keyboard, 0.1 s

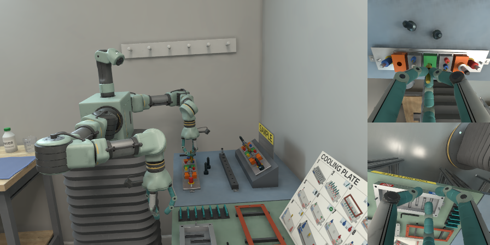R -108 517 867, 0 100 0, 29 0 96, 30, tips 0 -22 147, 20 12 147, -20 12 147. L 10 542 1457, 1 100 0, 54 0 -84, 4, tips 0 9 146, 9 -4 146, -9 -5 146. Base. Camera 1502, -1 25 97, 100 6 0

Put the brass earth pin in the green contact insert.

L> f1 x4
